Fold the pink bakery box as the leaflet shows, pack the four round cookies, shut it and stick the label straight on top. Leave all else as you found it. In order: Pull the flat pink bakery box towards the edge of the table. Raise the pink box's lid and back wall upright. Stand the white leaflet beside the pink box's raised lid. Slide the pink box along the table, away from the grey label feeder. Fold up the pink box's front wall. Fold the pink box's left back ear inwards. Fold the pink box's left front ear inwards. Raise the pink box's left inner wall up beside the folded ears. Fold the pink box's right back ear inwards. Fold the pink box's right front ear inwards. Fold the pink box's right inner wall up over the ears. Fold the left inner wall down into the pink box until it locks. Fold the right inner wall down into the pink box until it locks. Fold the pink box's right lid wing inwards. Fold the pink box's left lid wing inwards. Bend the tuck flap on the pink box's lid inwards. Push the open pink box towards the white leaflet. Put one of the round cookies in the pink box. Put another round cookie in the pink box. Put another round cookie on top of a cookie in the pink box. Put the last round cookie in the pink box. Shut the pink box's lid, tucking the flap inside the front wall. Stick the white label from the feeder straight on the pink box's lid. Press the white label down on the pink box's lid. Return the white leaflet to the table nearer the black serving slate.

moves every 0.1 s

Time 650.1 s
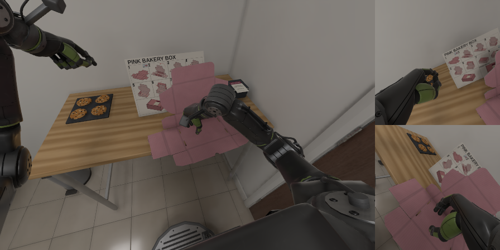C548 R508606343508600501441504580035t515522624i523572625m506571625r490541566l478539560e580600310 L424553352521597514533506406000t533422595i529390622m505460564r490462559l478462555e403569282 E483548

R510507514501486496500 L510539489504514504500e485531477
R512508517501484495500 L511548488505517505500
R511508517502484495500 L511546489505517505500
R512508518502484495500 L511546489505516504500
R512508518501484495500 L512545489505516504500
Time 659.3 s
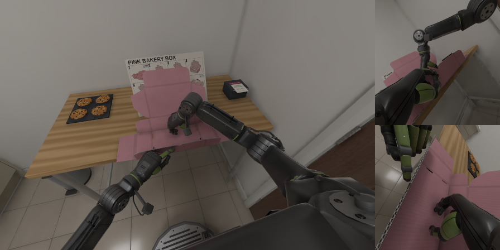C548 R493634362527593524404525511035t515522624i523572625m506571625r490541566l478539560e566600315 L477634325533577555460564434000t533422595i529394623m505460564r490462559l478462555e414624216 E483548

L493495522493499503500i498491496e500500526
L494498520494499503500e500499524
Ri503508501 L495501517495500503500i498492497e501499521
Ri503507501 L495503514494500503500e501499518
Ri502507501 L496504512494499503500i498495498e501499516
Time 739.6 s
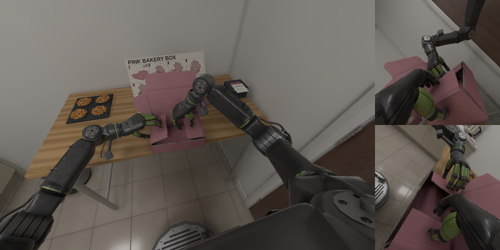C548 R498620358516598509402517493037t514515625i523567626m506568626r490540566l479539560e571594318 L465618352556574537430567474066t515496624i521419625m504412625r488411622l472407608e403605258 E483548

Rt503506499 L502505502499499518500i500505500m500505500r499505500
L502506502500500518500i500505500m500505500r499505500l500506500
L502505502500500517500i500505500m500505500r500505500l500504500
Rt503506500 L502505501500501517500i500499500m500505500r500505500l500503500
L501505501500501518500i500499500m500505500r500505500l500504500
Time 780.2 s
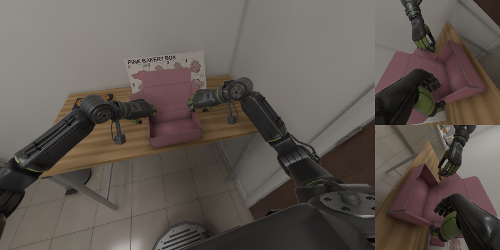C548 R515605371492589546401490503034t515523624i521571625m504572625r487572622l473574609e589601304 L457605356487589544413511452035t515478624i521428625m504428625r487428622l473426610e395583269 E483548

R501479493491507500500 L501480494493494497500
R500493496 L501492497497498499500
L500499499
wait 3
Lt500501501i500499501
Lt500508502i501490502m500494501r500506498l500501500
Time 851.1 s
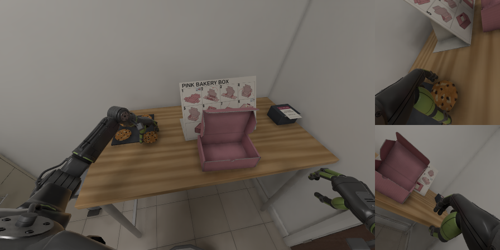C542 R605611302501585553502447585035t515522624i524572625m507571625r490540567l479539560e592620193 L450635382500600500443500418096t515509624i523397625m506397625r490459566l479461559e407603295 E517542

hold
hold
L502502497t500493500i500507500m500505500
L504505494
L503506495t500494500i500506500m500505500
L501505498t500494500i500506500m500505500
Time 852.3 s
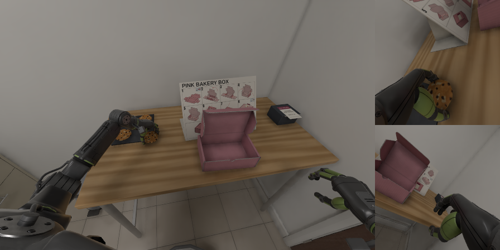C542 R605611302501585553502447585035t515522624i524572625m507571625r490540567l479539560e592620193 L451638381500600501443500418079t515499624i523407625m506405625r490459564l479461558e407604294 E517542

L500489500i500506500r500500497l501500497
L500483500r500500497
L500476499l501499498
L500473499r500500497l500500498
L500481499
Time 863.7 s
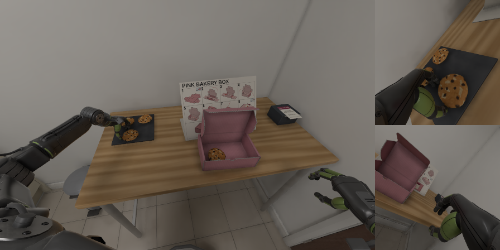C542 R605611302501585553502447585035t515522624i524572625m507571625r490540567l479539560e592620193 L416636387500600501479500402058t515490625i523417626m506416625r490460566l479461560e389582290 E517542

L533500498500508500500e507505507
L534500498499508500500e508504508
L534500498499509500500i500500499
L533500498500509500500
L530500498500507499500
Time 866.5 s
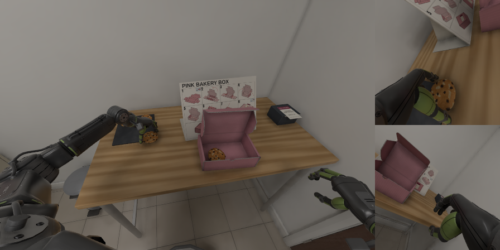C542 R605611302501585553502447585035t515522624i524572625m507571625r490540567l479539560e592620192 L450635382500600500443500418096t515509624i524399626m506397625r490460566l479461560e397588297 E517542

hold
hold
L499499499
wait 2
L501499499t500499500m500502500
L504502499t500495500i500502499m500505500
L507505498t500495500m500505500
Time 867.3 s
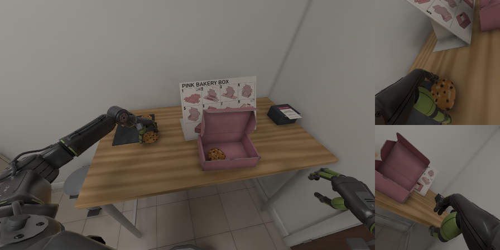C542 R605611302501585553502447585035t515522624i524572625m507571625r490540567l479539560e592620193 L450635382500600500443500418093t515507624i524400626m506399625r490460566l479461560e397588297 E517542

L506506498t500495500i500501499m500506500
L503505499t500495500m500505500
L500503499t500499500i500497498m500505500
Li500492498m500505500
Lm500505500
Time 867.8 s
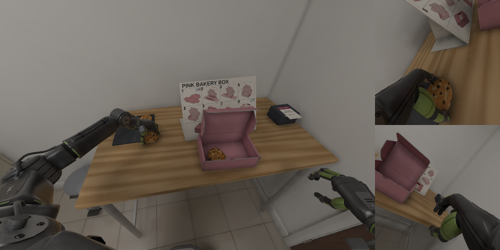C542 R605611302501585553502447585035t515522624i524572625m507571625r490540567l479539560e592621193 L451638381500600500443500418084t515504624i523403627m506406625r490460566l479461560e398589298 E517542

Lt500498500m500501500
L500498499t500493501i500499500m500502500l500500499
L499495499t500489501i500503501m500504500r500500497l500500497
L500489499l501500497
L500483499i500504501m500506500r500500497
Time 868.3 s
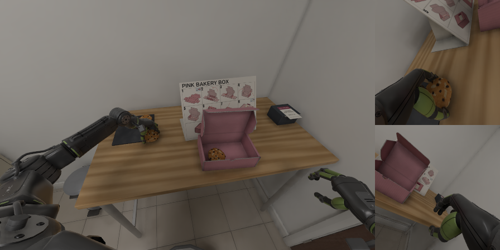C542 R605611302501585553502447585035t515522624i524572625m507571625r490540567l479539560e592621192 L451636381500600500443500418079t515497625i523398626m506409625r491460564l479461557e397589297 E517542

L500476499t500494500i500505501m500506500r500500497l501499498
L500473499l501500498
L501480500t500493500r500500497l500500498
Lt500492500i500503500m500504500r499500497l500500498
hold
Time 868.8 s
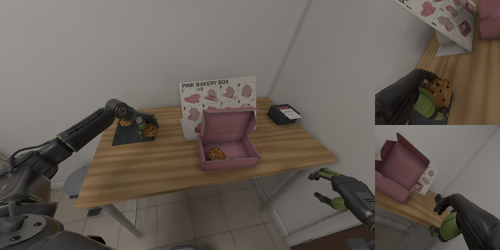C542 R605611302501585553502447585035t515522624i524572625m507571625r490540567l479539560e592621193 L451627381500600500443500418075t515496625i524401626m506412625r490460560l479460554e397586299 E517542

Li500504501r500499497l500499498
L500501499
L500511498
L500521498i499505501r499499499l500499499
L500523499
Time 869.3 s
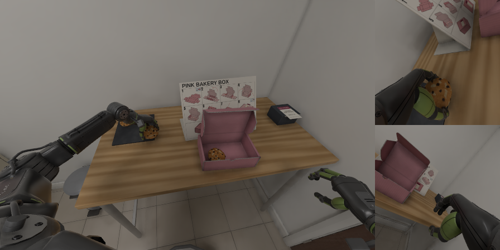C542 R605611302501585553502447585035t515522624i524572625m507571625r490540567l479539560e592621193 L451632381500600500443500418074t515496624i524401626m506413625r490459557l479459552e397587298 E517542

L500519499
L500510499t501492501i499503501r500499499l500499499
hold
hold
hold
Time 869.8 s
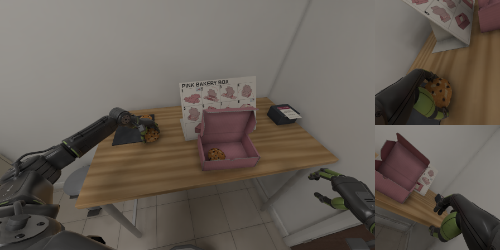C542 R605611302501585553502447585035t515522624i524572625m507571625r490540567l479539560e592621193 L451636382500600501443501418074t515496625i523400626m506413624r490458556l478458551e397589298 E517542

Lt501494500m501501501
L500501498t500498500i500501500m500501500
L500500498t500501500i500499500m500499500
L500499499t500503500i500497499m500497500
Lt500505500i500497499m500495500
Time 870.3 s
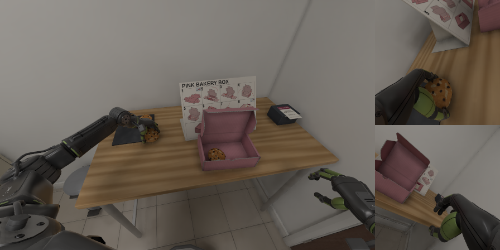C542 R605611302501585553502447585035t515522624i524572625m507571625r490540567l479539560e592621193 L451636381500600500443500418079t515499625i524398626m506412624r490458556l478458551e398589297 E517542

L500499499t500511499i500497499m500482500r500500503l501502503
Lt500511498i500494498m501480500r500501504l501503504
Lt500507499i500495498m501487500r500502507l500501504
Lt500494501i500504501m501505501r500502508l500501506
L501498500t500491501m500507501r500501506
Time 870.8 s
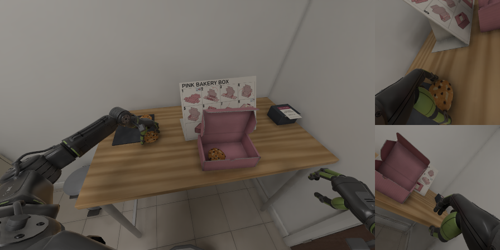C542 R605611302501585553502447585035t515522624i524572625m507571625r490540567l479539560e592621192 L451636381500600500443500418092t515506624i523401626m507398625r490460564l478460557e398589298 E517542

L502498501t500493501
L502501501t500496500m500505500
L501504500t500496500
L500504499t500501500m500505500
Li501493498m500505500
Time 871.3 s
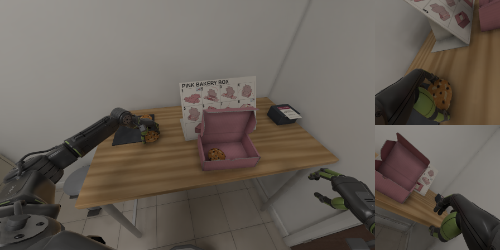C542 R605611302501585553502447585035t515522624i524572625m507571625r490540567l479539560e592621193 L452637382500600500443500418084t515503624i523403627m506405625r490460566l478461559e399590298 E517542

Lm500505500
Lm500505500
L500497499m500505500
L500494499m499500500
L500488499t500494501i499500500m500501500r500500499
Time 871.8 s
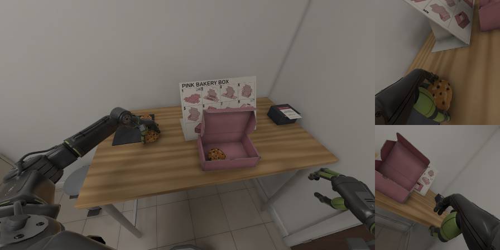C542 R605611302501585553502447585035t515522624i524572625m507571625r490540567l479539560e592621192 L452636382500600500443500418085t515504624i524398626m506409625r490460566l478461559e398590298 E517542

L500483499t500489502i500502501m500503500r500500497l501500497
L500476499t500490501
L500473499t500494500m500504499r500500497
L500481499i499503501m500504500r500500497l501499498
Lt500496500i499504501m500505500l501499498
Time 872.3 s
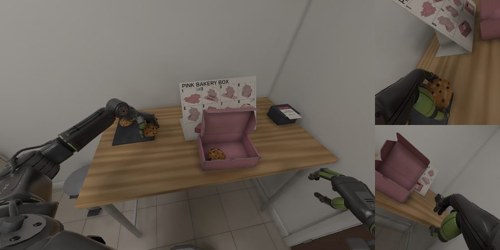C542 R605611302501585553502447585035t515522624i524572625m507571625r490540567l479539560e592620193 L452626382500600500443500418077t515498625i524399626m506412625r490460562l479460556e397586299 E517542

Lt500495500i499505501r500500497l500500498
Lr500500497l500500498
L500500499t500493500l500500498
L500510499t500492500m500503499r500499497l500499498
L500521499
L501524499
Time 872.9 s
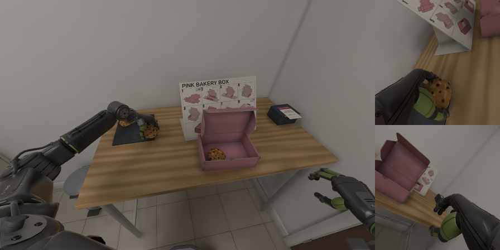C542 R605611302501585553502447585035t515522624i524572625m507571625r490540567l479539560e592621193 L452631382500600500443500418075t515497624i523401626m506414625r490459557l479459552e398588299 E517542

L500519499i500504500m500504500r500499499l500499499
L500510499
hold
Lr499499499
hold
Lt500495500i500502500m500502500
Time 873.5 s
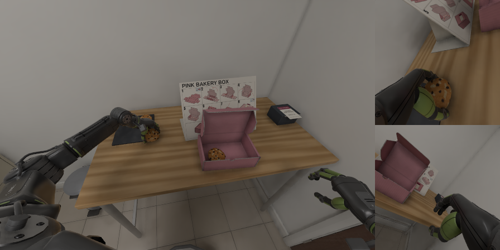C542 R605611302501585553502447585035t515522624i524572625m507571625r490540567l479539560e592620193 L452637382500600500443500418073t515497624i524403626m506415625r490458556l478458551e399590298 E517542

Lt500498500i500501500m500501500r501500500
Lt500501500i500499500m500499500
Lt500503500i500499501m500497500
Lt500505500i500498500m500495500
Lt501514499i500495500m500478500r499501504l500502504
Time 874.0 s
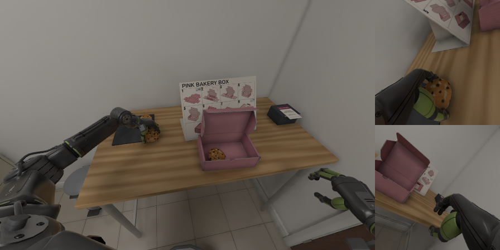C542 R605611302501585553502447585035t515522624i524572625m507571625r490540567l479539560e592621192 L452637382500600500443500418079t515500624i524401626m506412625r491458556l478458551e399590298 E517542

Lt500514498i500493498r499501503l500501503
Lt500509499m500487500r499501507l500502506
Ll500500503
Lm500501500l500500503
Lr500500502l501500502
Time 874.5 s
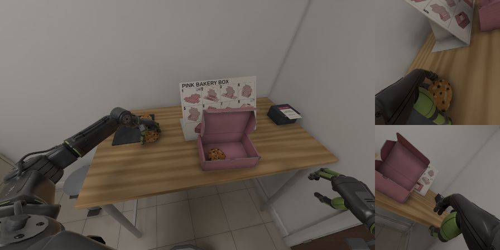C542 R605611302501585553502447585035t515522624i524572625m507571625r490540567l479539560e592621192 L452637382500600500443500418096t515513622i524394624m506393625r490459564l478460557e399590298 E517542

Lt500500501r500500502
hold
Ll500500501
Lr500500501l500501501
hold
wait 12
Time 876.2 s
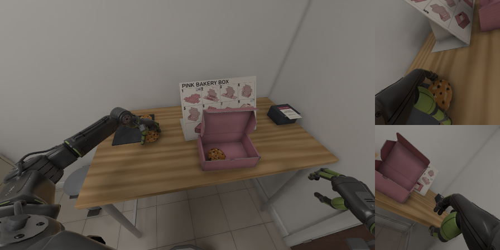C542 R605611302501585553502447585035t515522624i524572625m507571625r490540567l479539560e592621192 L452637382500600500443500418096t515512623i524394624m506394625r490460566l478461560e399590298 E517542

L500499499500501500500t500496501i500501500m500501500
L501499501501508500500t500485502i500515501m500512500
L501499502500513500500
L501499501500510500500i500507501m500512500
Lt500505500m500505500
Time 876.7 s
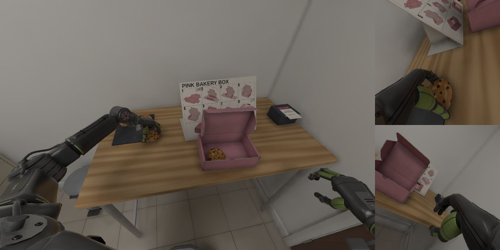C542 R605611302501585553502447585035t515522624i524572625m507571625r490540567l479539560e592620192 L452637383500600500432500427081t515501626i524405625m506406625r490460566l478461560e400590299 E517542

Lt500505500i500504501m501500500
L500500499t499500500i499508500m500501500r500500498l501499498
Lt500493502m500503500r500500497
Li500504500l501499497
Li500504500m500503500r500500497
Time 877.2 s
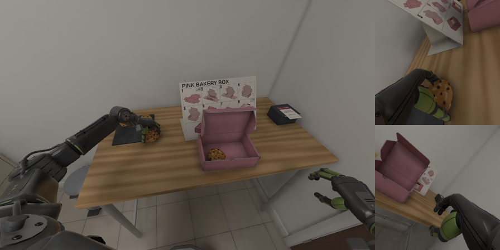C542 R605611302501585553502447585035t515522624i524572625m507571625r490540567l479539560e592621193 L452637383500600500432500426080t515504625i524409625m506409625r490460563l479460557e400590300 E517542

L500499499r500500497l500500498
Li500505500l500500498
Lr500500497l500500498
L500497499m500502500l500499498
L500494499t501493501r500499497l500499498
L500489500e497493502
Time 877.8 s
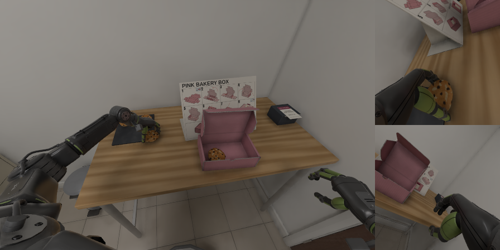C542 R605611302501585553502447585035t515522624i524572625m507571625r490540567l479539560e592621192 L452636383500600500432500426079t515504625i524410625m506410625r490459559l478459553e400589299 E517542

L500484499r500499498l500499498
L500476499
L501472499t500493501i499506501m500502500r500499498l500499498
L500481499
L500493499
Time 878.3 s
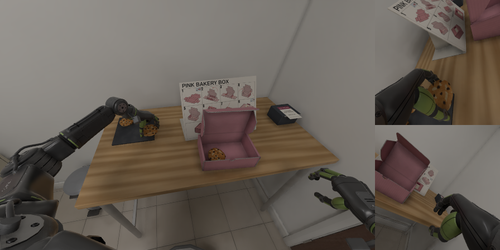C542 R605611302501585553502447585035t515522624i524572625m507571625r490540567l479539560e592620193 L452626383500600500432500426079t515504625i524410626m506410625r490458556l478458551e398585301 E517542

hold
hold
L515486485500498500500
L530475471501496499500
L535474465501496500500
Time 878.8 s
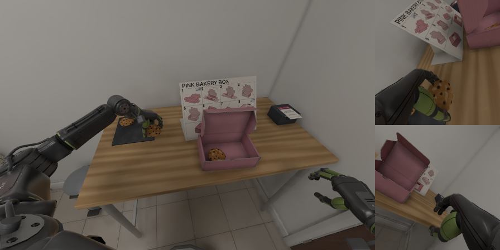C542 R605611302501585553502447585035t515522624i524572625m507571625r490540567l479539560e592620192 L460619375500600501435501424079t515504625i524410626m506410625r490458556l478458551e397584299 E517542

L536479464501496500500
L538486464501496500500
L539492463501496500500
L539496462501495500500
L539497462500495499500
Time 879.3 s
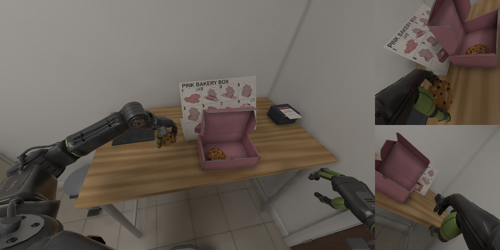C542 R605611302501585553502447585035t515522624i524572625m507571625r490540567l479539560e592621193 L481614356500600504442503419079t515504625i524410626m506410625r490458556l478458551e400587301 E517542

L540497461500496499500
L540496462501496500500
L540496462501496500500
L540496464501496500500
L541497472501496500500
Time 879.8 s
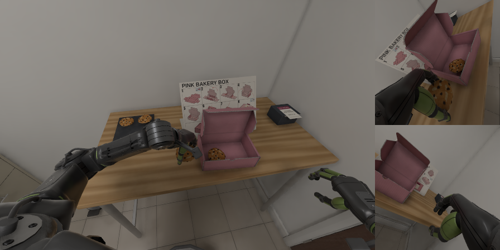C542 R605611302501585553502447585035t515522624i524572625m507571625r490540567l479539560e592621193 L503613336501600506449505414079t515504625i524410626m506410625r490458556l478458551e418597309 E517542

L544497482501496500500
L547496494501495501500
L549496504501495500500e556498514
L550497511502496500500
L550497516502496500500
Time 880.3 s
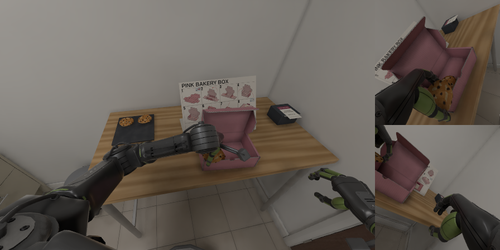C542 R605611302501585553502447585035t515522624i524572625m507571625r490540567l479539560e591621193 L530611337499600508457507410079t515504625i524410626m506410625r490458556l478458551e447599316 E517542

L549499519501496499500e545485508
L547502521501496499500e539480508
L544506524502496499500e538483503
L541509525501496499500
L533516523499497499500
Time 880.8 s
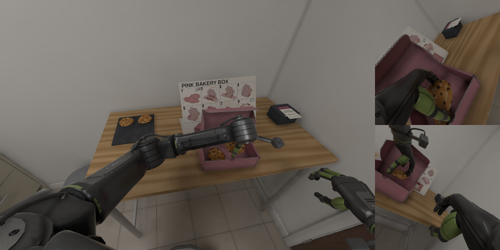C542 R605611302501585553502447585035t515522624i524572625m507571625r490540567l479539560e591621193 L555615350499600508464507407079t515504625i524410626m506410625r490458556l478458551e470591319 E517542

L523523520498497499500
L511531516496498499500
L503535512495500498500
L499533508496500498500
L498528505497500499500
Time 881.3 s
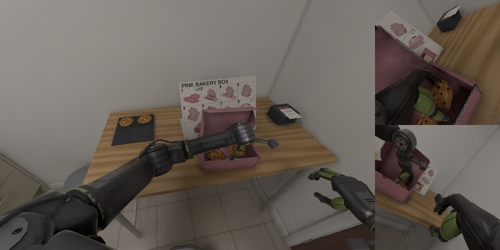C542 R605611302501585553502447585035t515522624i524572625m507571625r490540567l479539560e591621192 L560632356499600501466501406079t515504625i524410626m506410625r490458556l478458551e477594315 E517542

L498521502
L498516500
L499508499
hold
hold
Lt501494501i500504500m500501500r500499500
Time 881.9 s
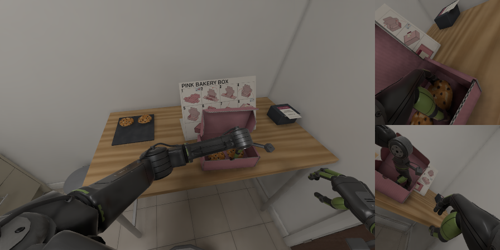C542 R605611302501585553502447585035t515522624i524572625m507571625r490540567l479539560e591621193 L560637357500600501466501406079t515504625i524410626m506411625r490458556l478458551e477596313 E517542

Lt500498500i500501500m500501500
Lt500501500i500499500m500499500r500501500
Lt500503499i500496500m500496500r500501500
Lt500504499i500494500m500494500
Lt500505499i500484498m500481500r500501504l500502504
Li500484497m500479500l500501503
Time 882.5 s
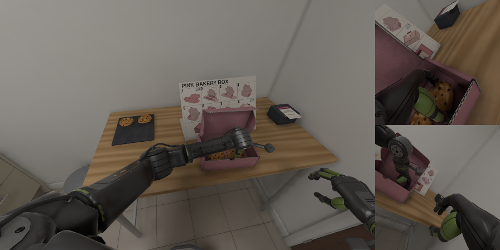C542 R605611302501585553502447585035t515522624i524572625m507571625r490540567l479539560e591621193 L560637357500600501466501406090t515509624i524403626m506406625r490459557l478459551e477596313 E517542

Lt500503499i500490498m501479499r500501507l501502506
Li500498500m501486498l501500503
L498501500i500501501m501493499r500500504l500500503
Lm500498500l500500502
Lm500502500r500500502
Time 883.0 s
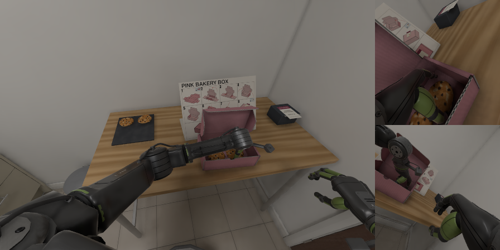C542 R605611302501585553502447585035t515522624i524572625m507571625r490540567l479539560e591621193 L560637357500600501466501406096t515512623i524393624m507383624r490460564l478460558e477596313 E517542

Lm500505501
Lm500507501l500500501
Lm500508502
Lm500509502
Lm500509502l501501501
Lm500509502
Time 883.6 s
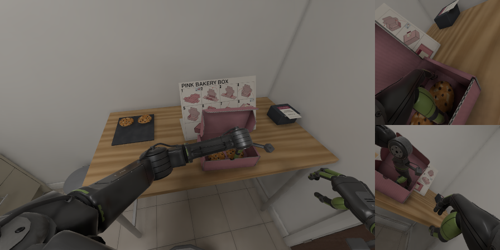C542 R605611302501585553502447585035t515522624i524572625m507571625r490540567l479539560e591621193 L560637357500600501466501406096t515512623i523394624m507390624r490460566l479461559e477596313 E517542

Lm499509502
Lm499509502
hold
hold
Lm500507501
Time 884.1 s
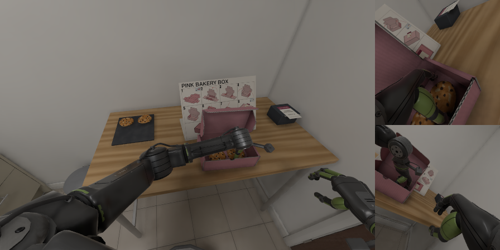C542 R605611302501585553502447585035t515522624i524572625m507571625r490540567l479539560e591621193 L560637357500600501465501406096t515512623i523394624m506394625r490460566l479461560e477596313 E517542

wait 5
Lm500504501
hold
hold
hold
hold
Lm500503502
hold
hold
hold
Lm500502500
hold
hold
hold
hold
Lm500501500
hold
hold
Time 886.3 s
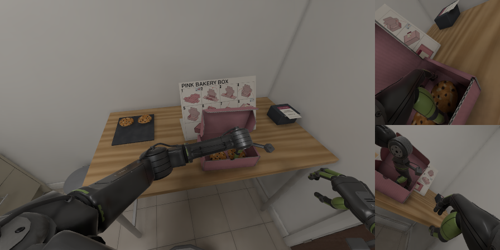C542 R605611302501585553502447585035t515522624i524572625m507571625r490540567l479539560e591621193 L560637357500600501466501406096t515512623i523394624m506394625r490460566l479461560e477596313 E517542

hold
Lm500501501
hold
hold
Lm500501501
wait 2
L498500499
L498494499e500494504
L499485499m500501500
L499474498501500500500m500500499
L498467494502500500500m500499499
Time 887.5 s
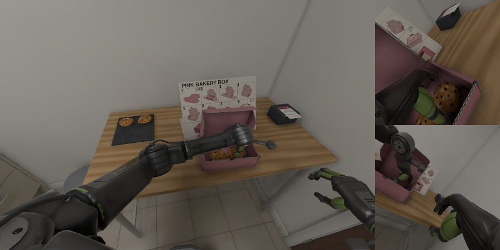C542 R605611302501585553502447585035t515522624i524572625m507571625r490540567l479539560e591620192 L560633357500600501466501406096t515512623i523394624m506395626r490460566l479461560e476594315 E517542

L495462490504500500500
L490461486506499501500
L481467481505499501500
L471476477503499500500
L461485475e471506505
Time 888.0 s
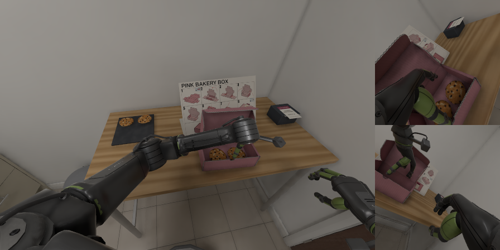C542 R605611302501585553502447585035t515522624i524572625m507571625r490540567l479539560e591621193 L552614348499600510467509406096t515512623i523394624m506394625r490460566l479461560e470592318 E517542

L455490474500498501500e465500508
L451495475499498501500e461497508
L449498477498498501500e459501504
L448501480498498501500
L448502483498498500500
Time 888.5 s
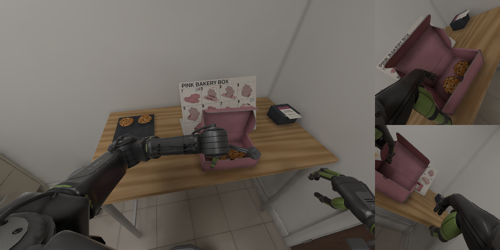C542 R605611302501585553502447585035t515522624i524572625m507571625r490540567l479539560e591620193 L527611336499600509470509405096t515512623i523394624m506394625r490460566l479461560e449593320 E517542

L448503490498498500500
L449503498498498501500
L451502509498498501500
L454501519499498500500e448489488
L456501527499498500500e450484487
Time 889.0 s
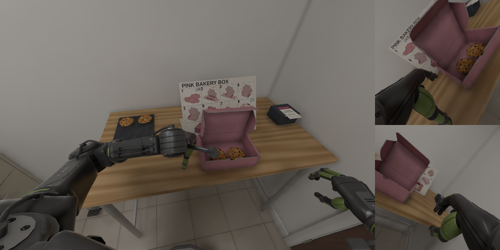C542 R605611302501585553502447585035t515522624i524572625m507571625r490540567l479539560e592620193 L501613337499600507474506404096t515512623i523394624m506394625r490460566l479461560e422593314 E517542

L457501532499498500500
L458501534499498499500
L458500534499498499500
L458500534499497500500
L458500534
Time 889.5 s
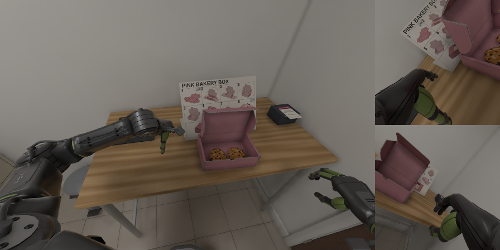C542 R605611302501585553502447585035t515522624i524572625m507571625r490540567l479539560e592620193 L478613356499600504478504403096t515512623i523394624m506394625r490460566l479461560e401584305 E517542

L458500534500498500500
L458500534500498499500
L458501534500498499500
L458500533500498500500
L459500533500497500500
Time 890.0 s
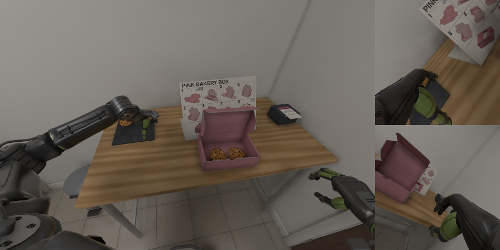C542 R605611302501585553502447585035t515522624i524572625m507571625r490540567l479539560e592620193 L454614374499600503481503402096t515512623i523394624m506394625r490460566l479461560e393577298 E517542

L459500534499497500500
L459500534
L459500534500498500500
L459501533500498500500
L460503533500498500500
